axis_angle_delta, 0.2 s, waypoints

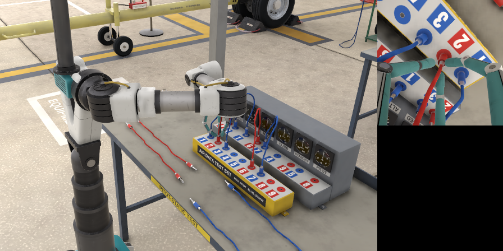R 561 -118 119, 17 -4 -99, -24 97 -8, 18, tips 0 -16 200, 14 8 199, -13 7 199. Base. Camera -408 -1311 1020, 49 72 -49, 83 -56 1

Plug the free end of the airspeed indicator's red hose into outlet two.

position: 0.0 0.0 0.4; rotation: 0.54 -0.83 -0.16 0.1; gripper: 2.7; thumb: 0.0 -0.3 0.0; index: 0.2 0.1 0.0; middle: -0.7 0.4 0.0
base: 0.0 0.0 0.0
